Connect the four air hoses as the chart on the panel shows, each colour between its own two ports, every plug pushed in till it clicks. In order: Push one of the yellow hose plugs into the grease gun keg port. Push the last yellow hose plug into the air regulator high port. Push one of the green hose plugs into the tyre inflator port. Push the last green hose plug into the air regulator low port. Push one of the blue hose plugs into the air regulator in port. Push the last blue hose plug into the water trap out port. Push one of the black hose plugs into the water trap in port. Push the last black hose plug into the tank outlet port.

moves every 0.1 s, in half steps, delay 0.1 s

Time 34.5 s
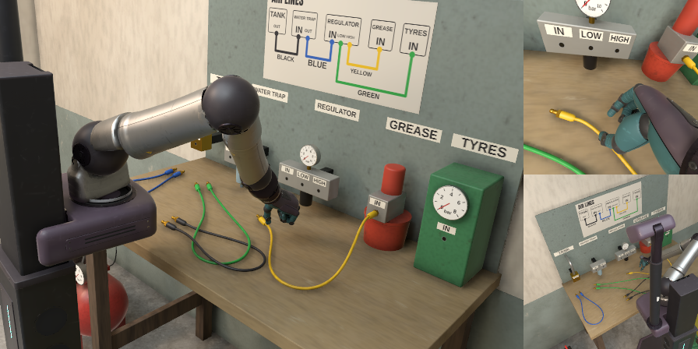C521 R519655569484591538592500539016t515525625i515569625m507544574r490541566l479539560e490553470

hold
hold
hold
hold
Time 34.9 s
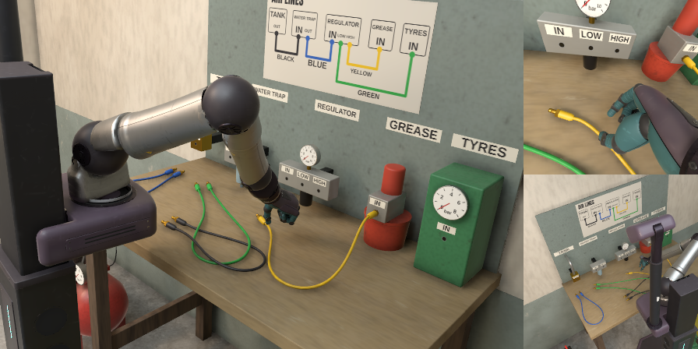C521 R519655569484591538592500539016t515525625i515569625m507544574r490541566l479539560e490553470

hold
hold
hold
hold
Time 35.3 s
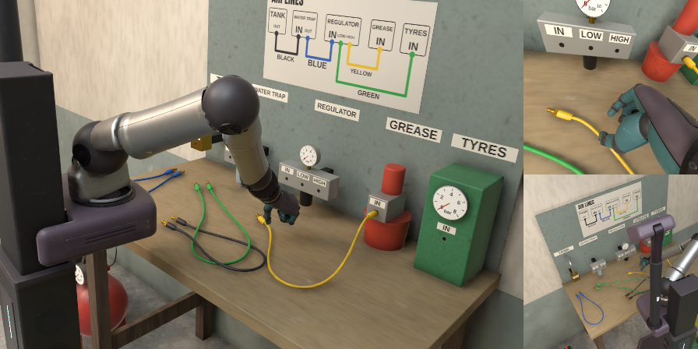C521 R519655569484591538592500539016t515525625i515569625m507544574r490541566l479539560e490553470

hold
hold
hold
hold
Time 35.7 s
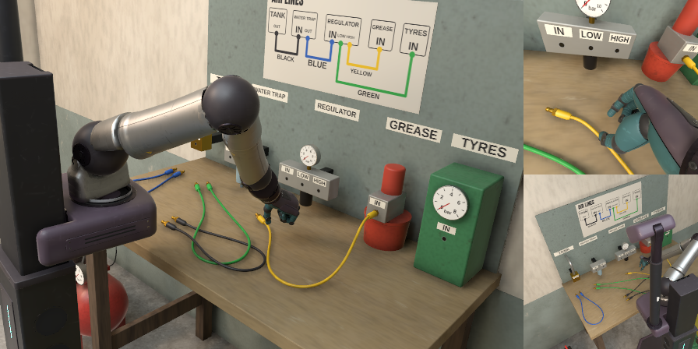C521 R519655569484591538592500539016t515525625i515569625m507544574r490541566l479539560e490553470

hold
hold
hold
hold
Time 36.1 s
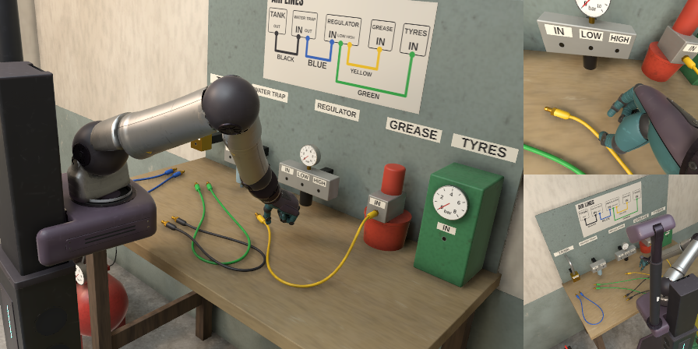C521 R519655569484591538592500539016t515525625i515569625m507544574r490541566l479539560e490553470

hold
R494506492500510500500e501526480
R489512485500522500500e502544468
R486516480502536500500
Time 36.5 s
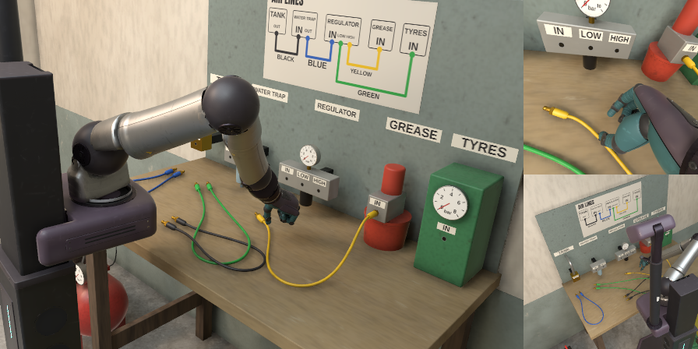C521 R519655569484591539592500538016t515525625i515569625m507544574r490541566l479539560e490554469

R485516478502546500500
R486516480502548500500
R487518484500542500500
R490522491500528498500
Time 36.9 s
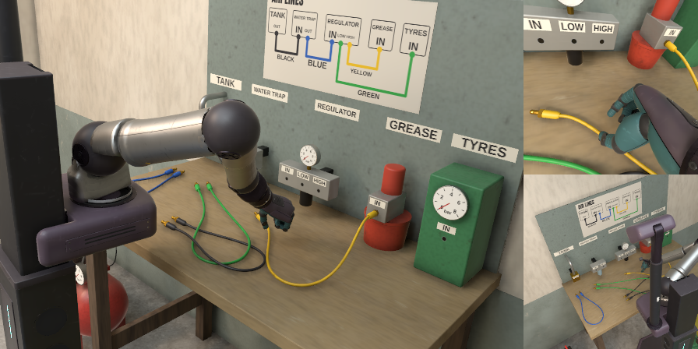C521 R518658566492590542598500517016t515525625i515569625m507544574r490541566l479539560e491564464

R490528498
R493532502e514548503
R494530507500504500500e515540508
R498526508e513532507
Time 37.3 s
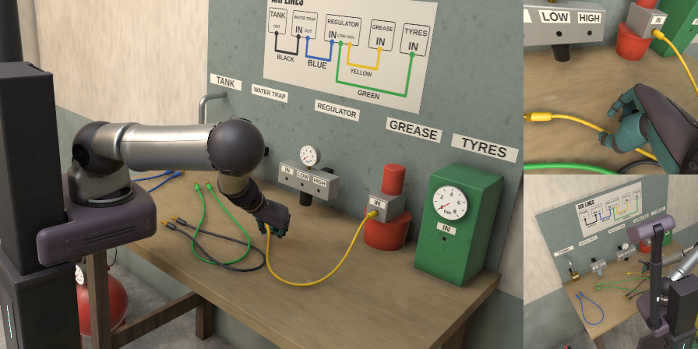C521 R517662565498590543600500506016t515525625i515569625m507544574r490541566l479539560e493571464

R498520508e510526509
R499512506
hold
hold
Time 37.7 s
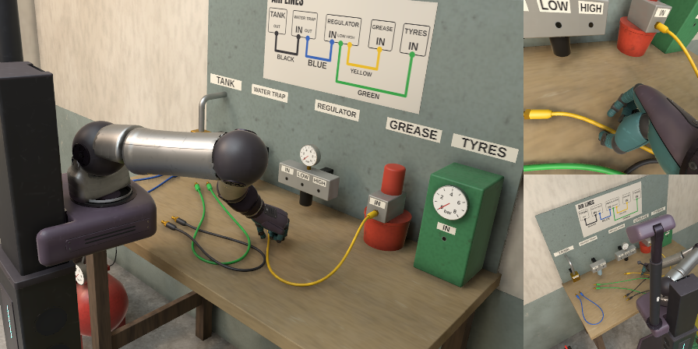C521 R517666566498590543600500504016t515525625i515569625m507544574r490541566l479539560e495576465

hold
Rt500505500i500495500
hold
Rt500506500i500495500
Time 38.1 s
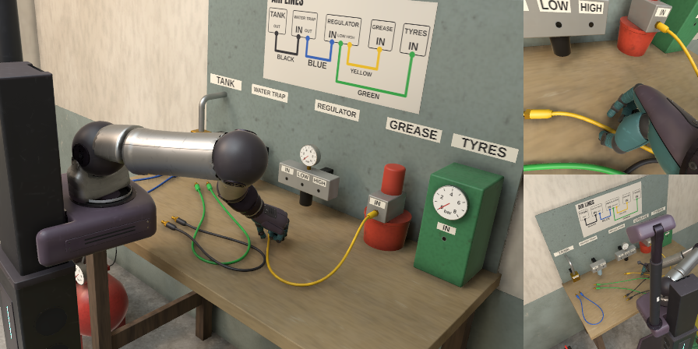C521 R516666566498590543600500504014t515526625i515566625m507544574r490541566l479539560e495575465

Rt500506500i500495500
Rt500506499i500495500
Rt499507499i500495500
Rt499507499i501495500
